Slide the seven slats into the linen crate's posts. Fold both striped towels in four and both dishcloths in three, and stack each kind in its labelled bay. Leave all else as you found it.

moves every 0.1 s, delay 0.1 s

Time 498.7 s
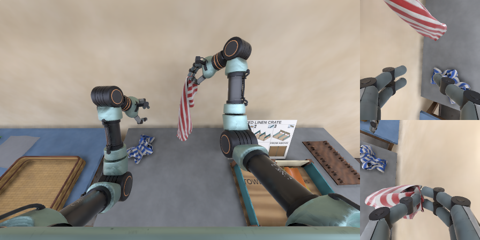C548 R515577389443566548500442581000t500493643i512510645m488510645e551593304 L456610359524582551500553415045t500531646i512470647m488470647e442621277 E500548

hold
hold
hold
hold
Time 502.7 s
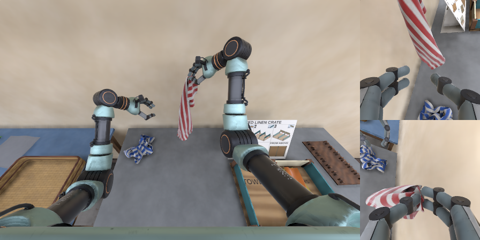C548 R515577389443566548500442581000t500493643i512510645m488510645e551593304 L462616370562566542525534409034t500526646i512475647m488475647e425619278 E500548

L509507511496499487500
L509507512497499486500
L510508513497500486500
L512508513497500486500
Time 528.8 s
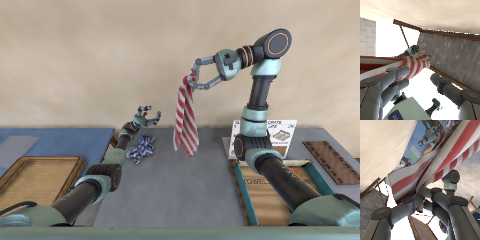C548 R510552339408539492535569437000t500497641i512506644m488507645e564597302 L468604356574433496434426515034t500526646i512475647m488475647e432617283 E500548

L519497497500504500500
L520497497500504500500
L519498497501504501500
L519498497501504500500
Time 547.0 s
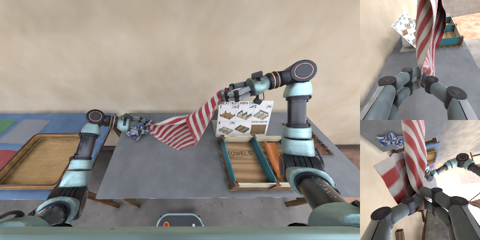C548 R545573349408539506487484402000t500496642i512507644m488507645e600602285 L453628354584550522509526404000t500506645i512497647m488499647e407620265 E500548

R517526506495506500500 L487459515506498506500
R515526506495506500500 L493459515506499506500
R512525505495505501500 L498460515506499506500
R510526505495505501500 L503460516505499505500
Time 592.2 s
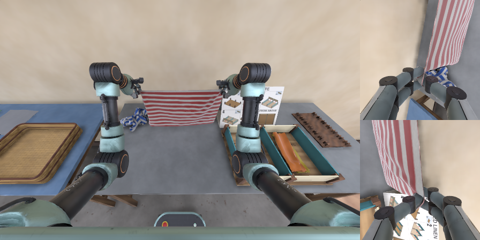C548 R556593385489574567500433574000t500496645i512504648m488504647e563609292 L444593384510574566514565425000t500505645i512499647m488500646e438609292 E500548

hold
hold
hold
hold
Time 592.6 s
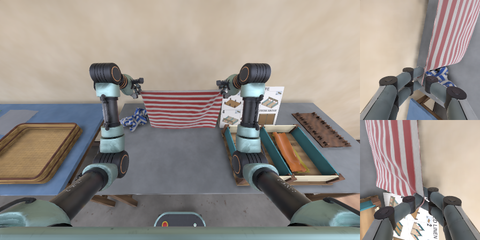C548 R556594384489574567500433574000t500496645i512504648m488504647e563609292 L444594384510574567514565425000t500505645i512499647m488500646e438609292 E500548

hold
hold
hold
hold
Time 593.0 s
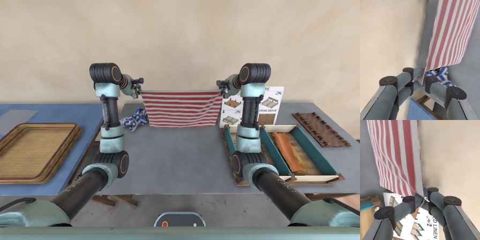C548 R556594384489574567500433574000t500496645i512504648m488504647e563609292 L444594384510574567514565425000t500505645i512499647m488500646e438609292 E500548

L499499499
hold
hold
hold
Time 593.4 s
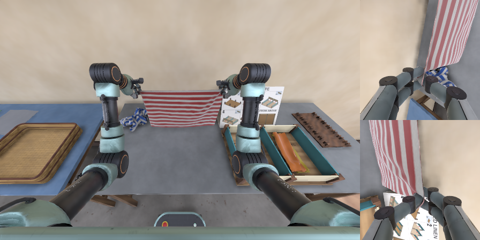C548 R556594384489574567500433574000t500496645i512504648m488504647e563609292 L444594384510574567514565425000t500505645i512499647m488500646e438609292 E500548

hold
hold
hold
hold
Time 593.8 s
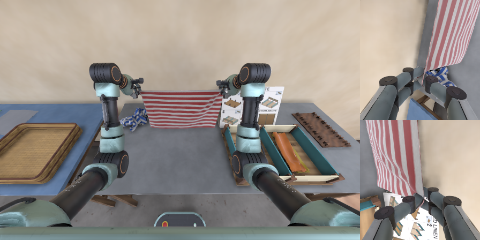C548 R556594384489574567500433574000t500496645i512504648m488504647e563609292 L444594384510574567514565425000t500505645i512499647m488500646e438609292 E500548

hold
hold
hold
hold
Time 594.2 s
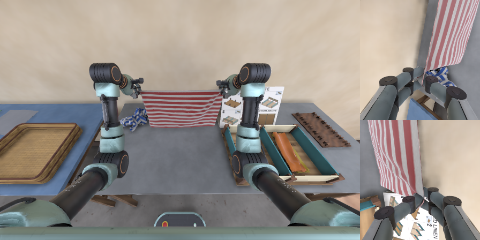C548 R556594384489574567500433574000t500496645i512504648m488504647e563609292 L444594384510574567514565425000t500505645i512499647m488500646e438609292 E500548

hold
hold
hold
hold
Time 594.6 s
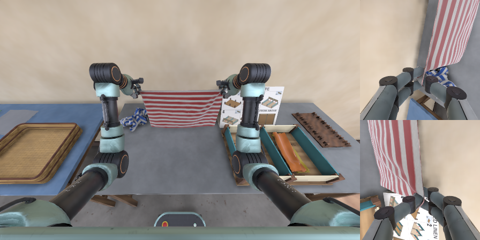C548 R556594384489574567500433574000t500496645i512504648m488504647e563609292 L444594384510574567514565425000t500505645i512499647m488500646e438609292 E500548

hold
hold
hold
hold
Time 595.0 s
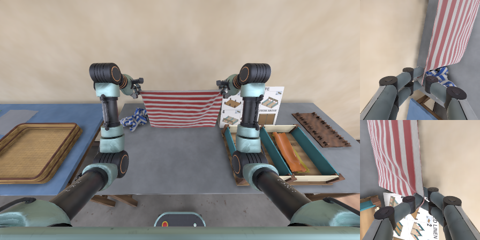C548 R556594384489574567500433574000t500496645i512504648m488504647e563609292 L444594384510574567514565425000t500505645i512499647m488500646e438609292 E500548

hold
hold
hold
hold
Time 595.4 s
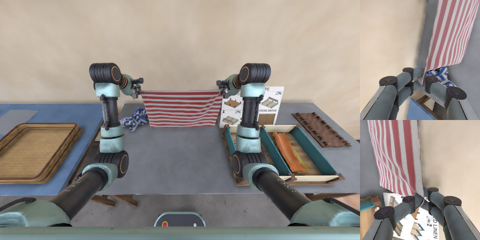C548 R556594384489574567500433574000t500496645i512504648m488504647e563609292 L444594384510574567514565425000t500505645i512499647m488500646e438609292 E500548

hold
hold
hold
hold
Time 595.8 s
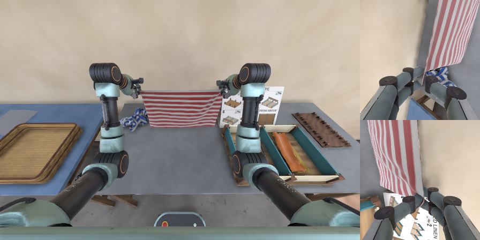C548 R556594384489574567500433574000t500496645i512504648m488504647e563609292 L444594384510574567514565425000t500505645i512499647m488500646e438609292 E500548

hold
hold
hold
hold
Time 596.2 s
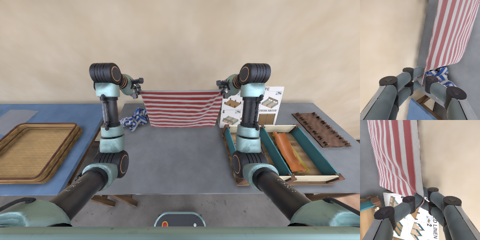C548 R556594384489574567500433574000t500496645i512504648m488504647e563609292 L444594384510574567514565425000t500505645i512499647m488500646e438609292 E500548

R501502496500500499500 L500502496
R501505492499501498500 L500506492499499501500
R500510487498502498500 L500510487498498502500
R500514482497503497500 L500514482498498503500
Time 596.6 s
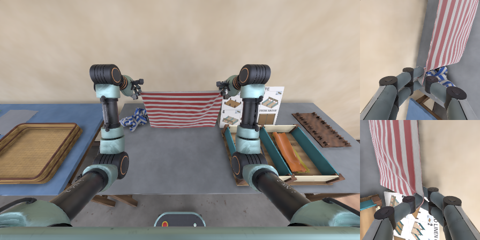C548 R557595383491574566500433575000t500496645i512504648m488504647e563610291 L444595383509574566514565425000t500505645i512499647m488500646e439610291 E500548

R500518478497503496500 L500518478498497504500
R500521475497503496500 L500521475497497504500
R500522474496502497500 L500522474496498502500
R500522474496501499500 L500522474496500501500
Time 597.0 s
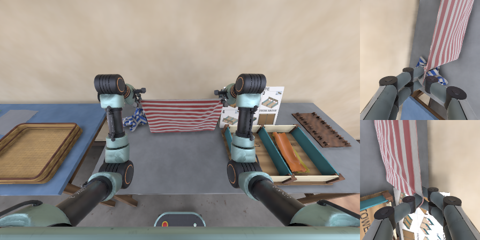C548 R556602375497577563500437577000t500496645i512504648m488504647e558616285 L444602375503577564514563423000t500505645i512499647m488500646e443616284 E500548

R500522474496500500500 L500522474496500500500
R500522474496500500500 L500522475496500500500
R501522474496500500500 L500522474495500500500
R500522474496500500500 L500522474495500500500
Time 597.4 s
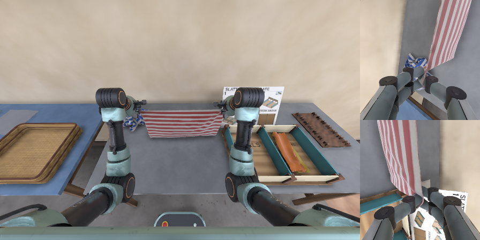C548 R557612364498581559500441581000t500496645i512504648m488504647e556623275 L445612364502581559514558420000t500505645i512499647m488500646e445623275 E500548

R500522474496500500500 L500521474496500500500
R500521474495500500500 L500521474496500500500
R501521473495500500500 L499521473496500500500
R501521473495500500500 L499521473495500500500
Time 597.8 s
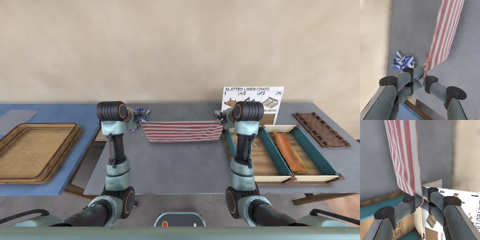C548 R557622353498584554500446584000t500496645i512504648m488504647e556628265 L445622353502584554514553417000t500505645i512499647m488500646e445628265 E500548

R500520473495499501500t500528481 L500521474495501499500
R500520473495499501500 L500520473495501499500
R501519473496500501500 L500519472495500499500
R501518472496500500500 L499519472495500500500
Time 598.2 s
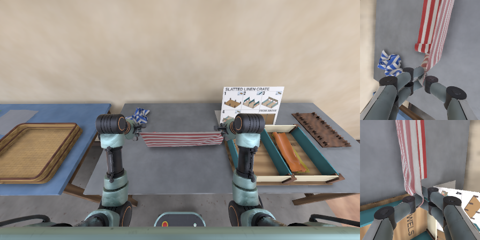C548 R557631342497588548500452588000t500496645i512504648m488504647e557631254 L445631342503588548514547413000t500505645i512499647m488500646e445632254 E500548

R500517470494500500500 L499518471494501500500
R500516471493500500500 L499515471493501500500
R500513475493500500500 L500513474494500500500
R501511477494500500500 L500511477494500500500
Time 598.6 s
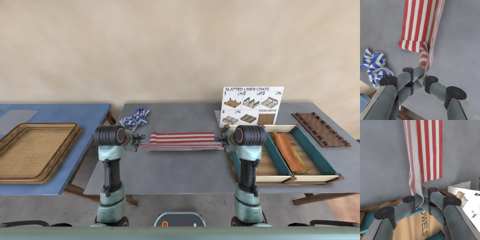C548 R557638330497591541500459591000t500496645i512504648m488504647e557633244 L444638330504591541514540409000t500505645i512499647m488500646e444633244 E500548

R501507482496500500500 L500507483496500500500
R500504488497500500500 L500504488497500500500
R499502494 L500502494
hold
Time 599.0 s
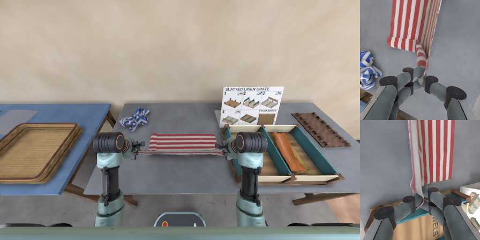C548 R557642323497594535500465594000t500496645i512504648m488504647e557634238 L445642323504594535514534407000t500505645i512499647m488500646e445634238 E500548

hold
hold
hold
hold
R501496504501500500500 L499497503501499499500
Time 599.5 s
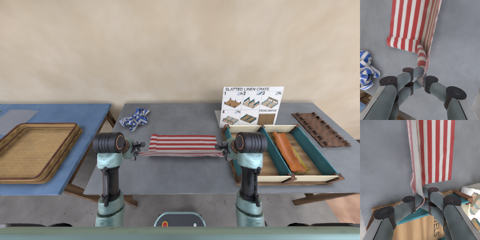C548 R557642322497594534500466594000t500496645i512504648m488504647e556634238 L445642322504594535514534407000t500505645i512499647m488500646e445634238 E500548

R501492509502500501500 L500493508501498499500
R500487515504499501500 L500488515502496499500
R500483520505499501500 L500484521504495498500
R500476526507500501500 L500480526505494497500
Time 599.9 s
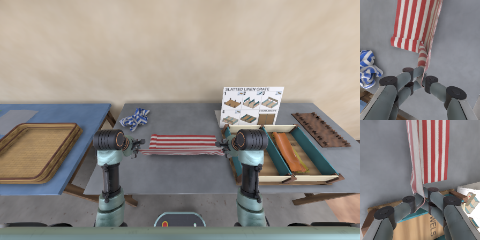C548 R557639326496593537500463593000t500496645i512504648m488504647e558634242 L445640326504593536517535408000t500505645i512499647m488500646e445634242 E500548

R499473529508500501500 L500478529505493496500
R499470530508499501500 L500476530506492496500
R499469530508499501500 L500477529506492496500
R499469528508500501500 L500478527506492496500
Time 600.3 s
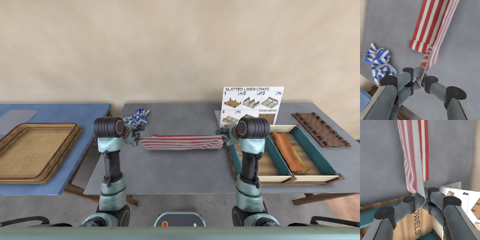C548 R556628338495588546500454589000t500496645i512504648m488504647e560632254 L445631338504590543528541413000t500505645i512499647m488500646e443632254 E500548

R498469526509500501500 L500478526506492496500
R498467525509499501500 L500477525506491496500
R498467524509499501500 L501477525506491495500
R498466524508499501500 L501477525505489494500
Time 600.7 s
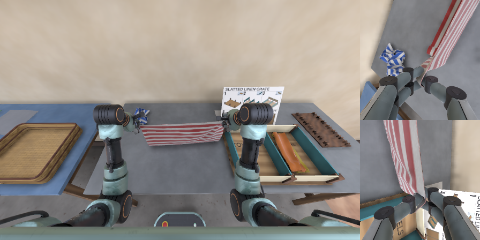C548 R556615350493582556500443582000t500496645i512504648m488503647e560628266 L445622350504586551541545421000t500505645i512499647m488500646e444628265 E500548

R497464524508499502500 L501477524505488492500
R497462524508499502500 L501477524505488491500
R497463523508499501500 L500477523504488492500
R496462522509498501500 L501477522504487492500
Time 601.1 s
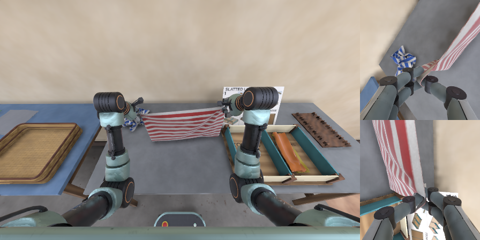C548 R555600361491575565500435576000t500496645i512504648m488503647e561621278 L445612361504582557558545432000t500505645i512499647m488500646e444623274 E500548

R495462521509498501500 L501478521504487492500
R495462520508499501500 L501480520504488492500
R494460518508499501500 L502481518505488491500
R493462515508499501500 L502484515505487491500
